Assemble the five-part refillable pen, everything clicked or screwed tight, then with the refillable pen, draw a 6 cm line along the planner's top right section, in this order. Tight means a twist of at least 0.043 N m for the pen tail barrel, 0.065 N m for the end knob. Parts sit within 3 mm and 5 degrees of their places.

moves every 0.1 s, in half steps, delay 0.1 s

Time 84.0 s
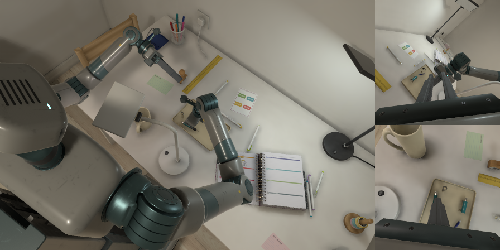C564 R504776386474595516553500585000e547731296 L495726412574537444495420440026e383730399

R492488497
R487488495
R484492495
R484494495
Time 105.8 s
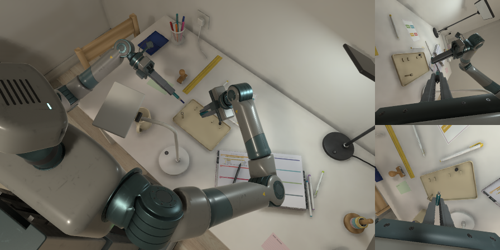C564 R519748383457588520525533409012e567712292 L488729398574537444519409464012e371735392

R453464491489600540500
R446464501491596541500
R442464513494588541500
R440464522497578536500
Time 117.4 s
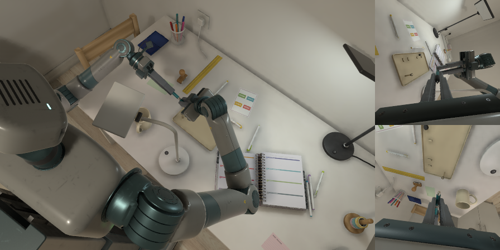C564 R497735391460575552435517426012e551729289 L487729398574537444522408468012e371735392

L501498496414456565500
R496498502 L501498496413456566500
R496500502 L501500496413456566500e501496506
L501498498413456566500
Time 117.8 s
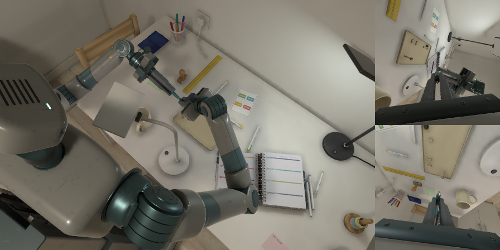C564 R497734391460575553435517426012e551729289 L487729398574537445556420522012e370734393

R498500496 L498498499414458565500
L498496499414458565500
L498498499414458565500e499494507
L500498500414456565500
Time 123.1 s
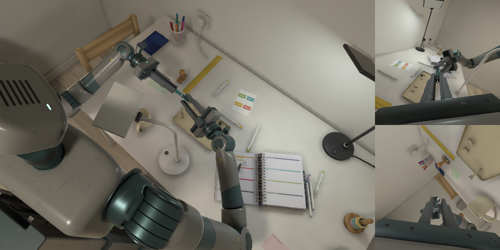C564 R500732394445511583446571455024e543738254 L490729401580527446467445423012e373738388

R508490509557486473500 L507496508443480531500
R508488509562484467500 L507496508436478533500e505502497
R511490509568482459500 L507494511428476537500e507502495
R513488510575482450500 L507494511418476540500
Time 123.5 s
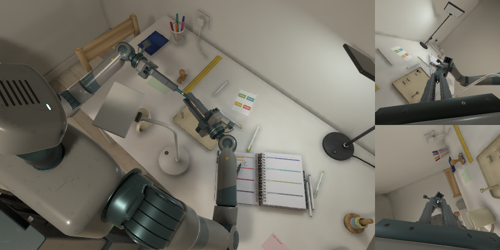C564 R502731396439493579460589477024e532745259 L491728402581523447487418444012e373738388

R514488508582480440500 L508494509409476545500
R513488510587480434500 L508494509403476549500
R512490507591482426500e514486600 L508494509401476552500
R509492505590488423500e518482588 L507494508402478550500
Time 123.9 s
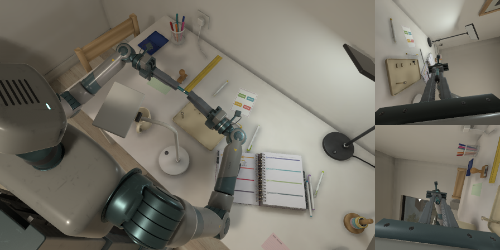C564 R505730397426481565492598519024e528746273 L493727404584517448516402493012e373738387

R507492501586494425500e517482566 L503496505407480547500
R504494501577498434495 L502496501417484541500
R503496500553500455500 L498496499445490528500
R500498500527500478495 L500498497472496513500
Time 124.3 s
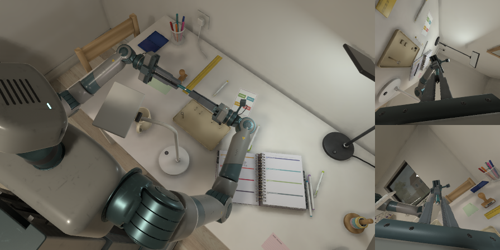C564 R506729398415486551528571565019e530744285 L494727406586513450540422548012e371738388

hold
R500498497501500498496
hold
R498498496500500500497
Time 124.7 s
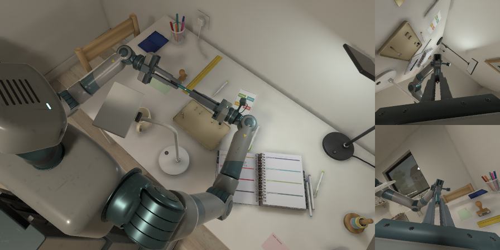C564 R507729399414488550534560573012e531743287 L494727406586512450543431558012e371738388

hold
R498498499500500500497
R498498499500500500497
R498498499500500500497
R500498497500500500497
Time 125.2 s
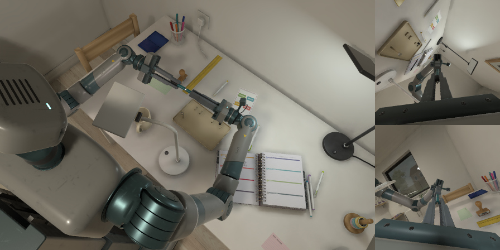C564 R507729398414488550534560572012e531743287 L494727406586512450543431558012e371738388

R500498497500500500497
R500498497500500500505
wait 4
L497498500
hold
hold
R498498499462494523500 L497498500540504478500e513506493
R500498497420488547500 L498498499579510455500
R500498497390484566500 L498498499611514437500
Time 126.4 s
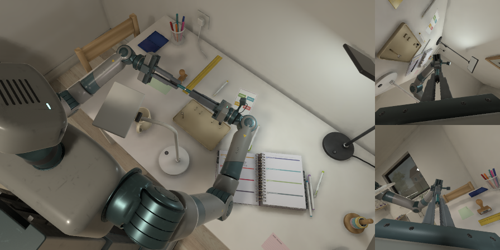C564 R506729399414488550529569566012e531743286 L494727406586512450540422549012e371738388

R501498496382484570500 L501498498618516430500
R500498497379484570500e537482488 L500498500620516428500e524512483
R500498497379482570500 L500498500620516428500
R500498497379482570500 L498498499620516428500
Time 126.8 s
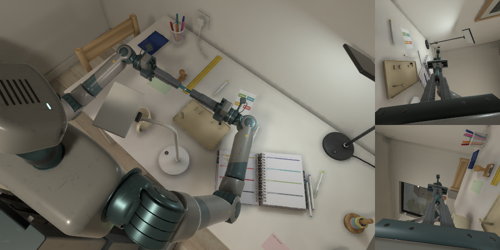C564 R506729399415488551489599505012e537740284 L494727406585512449503402482012e374740385

R500500497380482572500 L498498499620516428500e520510485
R500500497379482570500 L500498500620516428500
R500500497379482570500 L500500500620516428500
R500498497380482569500 L500498500621516427500e520508488
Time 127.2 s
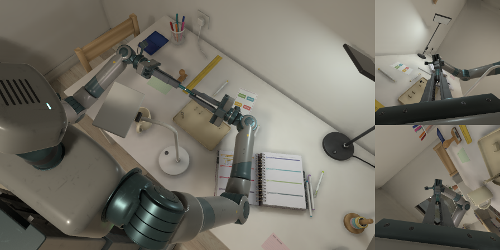C564 R506729399414488550455565439012e544736282 L494727406586512450464444425012e378742382

R498498496380484569500 L498498499620516428500
R498498496382482570500e541468496 L498498499620516428500
R498498496382482570500 L498498499620516428500
R500498497380482572500 L500498500620516428500e520506490
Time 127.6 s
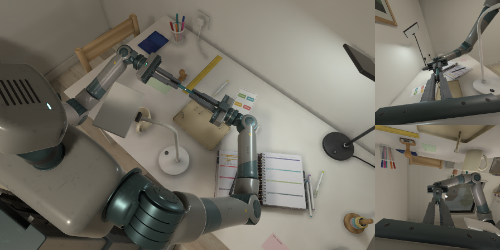C564 R506729399414488550451488414012e552731280 L494727406586512450448523418012e380743380

R500498497379482570500 L499498502620516428500
R500498497379482570500 L500496500620516428500
R498498496380482569500e537460508 L498496499621516430500e515502494
R498498496382482570500 L498496499621516430500
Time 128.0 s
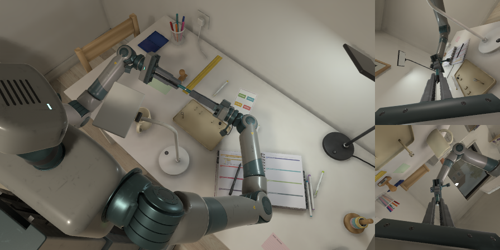C564 R506729399415488551479419446012e559724280 L494727406586512450467587464012e383744379

R497498498387484566514e548442517 L497496500614516432500
R498498499420488547506 L497498500581510452500
R501498498459494524500
L500498497513502493500
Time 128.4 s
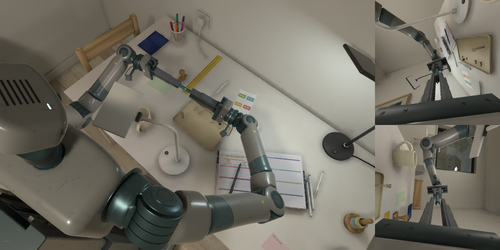C564 R506729399414488550515401501018e566716282 L494727406586512450500597524012e384744378

R497498498505500497500 L498498499496500502500
R497498498540504475500 L498498499460496522500
R496498499577510454500 L498500499421490545500e499498504
R498500499606514436500 L498498499392486563500
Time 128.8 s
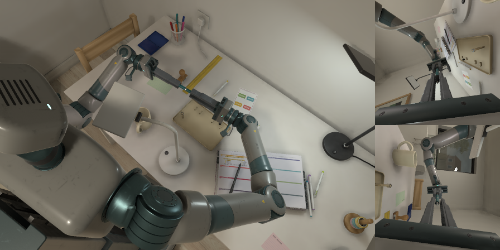C564 R506729398414488550509401492018e567715282 L494727406586512450495599514012e384744378

R498500499618516430500 L498498499383484568500
R498498499621518430500 L497498498382482570500e491496508
R497498500621518430500 L497498498382482570500
R497498500618518430500 L497498498382484570500
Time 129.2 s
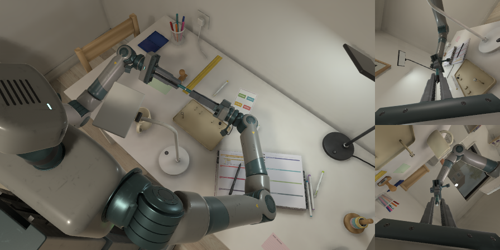C564 R507729398414488550470433432018e561722281 L494727406586512450459576449012e382744379

R498498499620516428500 L498498499380484569500e493494509
R498498499620516428500 L497498500379484570500
R498498499620516428500 L498500499379482570500e492496507
R498498499620516431500 L497498498380482572500
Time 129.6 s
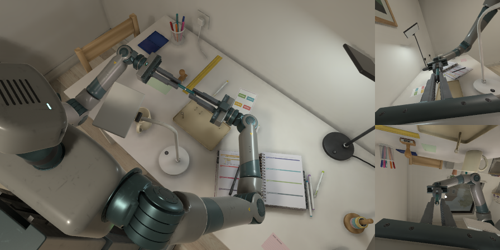C564 R507729398414488550449510414018e555728280 L494727406586512450449503414012e380743380

R498498499620518431500 L498498496382482570500
R498498499620518431500 L497496498382484570500e489492514
R497498500620518428500 L498498499379484570500
R498498499620516428500 L500498500379482570500
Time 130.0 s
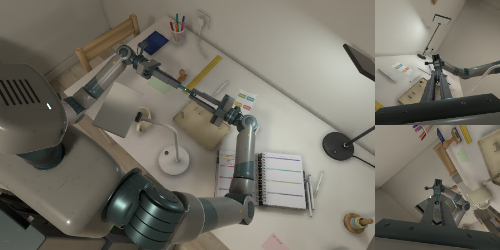C564 R507729398414488550461579453018e547734281 L494727406586512450472429435012e377742382

R498498499620516428500 L498498499380482572500e486490515
R498498499621516430500 L498498499380482572500
R498496499621516430500e454526520 L498496499382484570500
R498496499621516430500 L498498499379484570500
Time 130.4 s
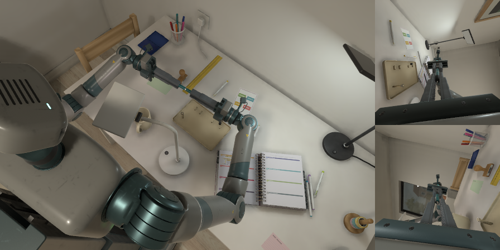C564 R507729399414488550500597523018e540739283 L494727406586512450514401500012e375740384

R498498499613516434500 L498498499387484566500
R498498499580512453500 L498498499420488547500
R498498499541506476500 L498496499459494524500
L500498497487498507500
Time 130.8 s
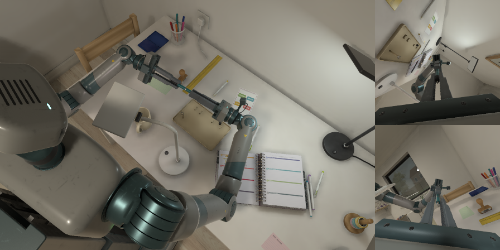C564 R506729399414488550533562571018e533742285 L494727406586512450542428556012e372738388

R498498499501500498495 L500498497
R498498499500500500500
hold
R500498497500500500496
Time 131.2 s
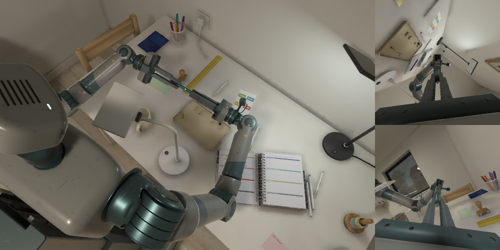C564 R506729399414488550534560573012e533742286 L494727406586512450543431558012e371738388

hold
R500498497500500500497
R500498497500500500505
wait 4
R498498499462494523500 L498498499540506478500e515506491
R498498499420488547500 L498498499580510453500
R500498497390484566500 L500500497612514435500
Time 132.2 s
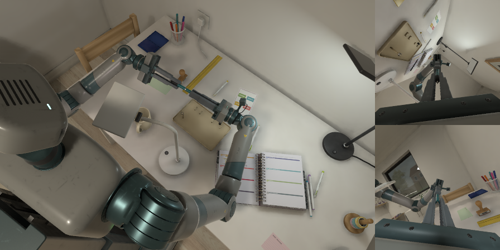C564 R506729399414488550532564570012e533742285 L494727406586512450542427555012e372738388

R500498497382484570500e537480491 L500500497618516430500
R500498497382484570500 L500498497618516430500
R498498499380484569500 L498498499618516430500e525510484
R498498499380482569500 L498500499620516428500
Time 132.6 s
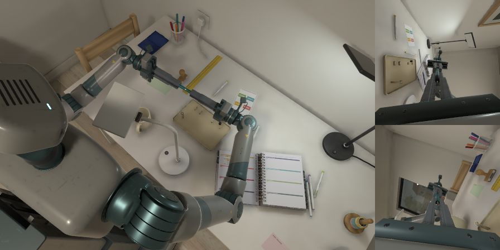C564 R506729399414488550494599514012e539739283 L494727406586512450509401491012e375740384

R498498499379482570500 L498498499620518428500
R500500497379482570500 L501498498620518428500
R500500497379484570500 L501498498620516428500e521508489
R500500497382484570500 L501498498620516428500
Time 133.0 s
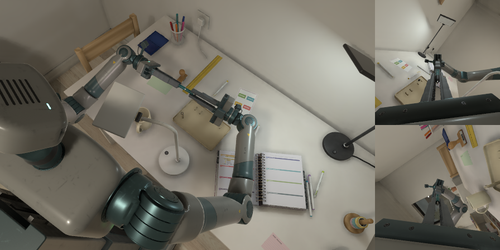C564 R506729399414488550458572445012e547734281 L494727406586512450468436430012e378742382

R497498498380482569500e538470500 L498498499620516428500
R497498498382482570500 L498496499620516428500
R497498498380482569500 L500496500620516428500e521506489
R498500496379482570500 L500496500620516428500
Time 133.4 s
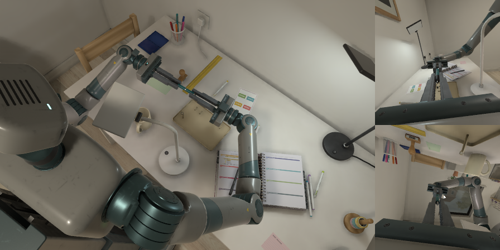C564 R506729399414488550450498414012e554729280 L494727406586512450449513415012e380743380

R498500496379482570500 L500496500620516428500
R497500498380482572500 L500496500621516427500e516504492
R497498498382482570500 L500496500621516427500
R497498498382482570500 L500496500621516427500
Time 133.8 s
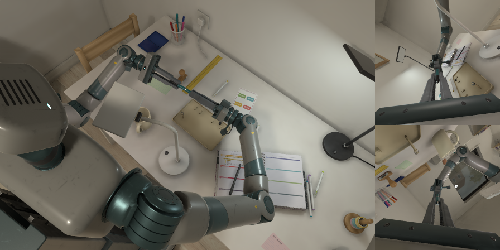C564 R506729399415488551475425439012e561722281 L494727406585512450462582456012e382744379

R497498498387482566500e542444518 L500496500613514431500e516504492
R498498499420488547500 L498498499581510452500
R498498499457494522500
R498498499487498507500
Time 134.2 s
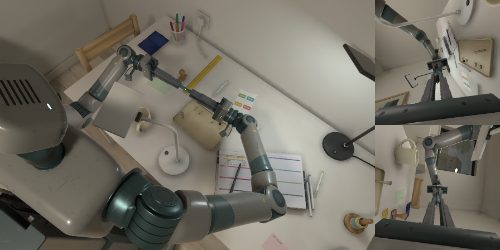C564 R506729398414488550513401498013e568714283 L494727406586512450498598520012e384745377

R498498499
L498498499501502498500
hold
hold
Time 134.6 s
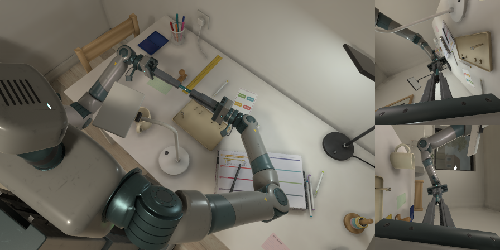C564 R506729398414488550516401504012e568713283 L494727406586512450501597526012e385745377

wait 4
R496498499
hold
hold
hold
R498496499500500500514
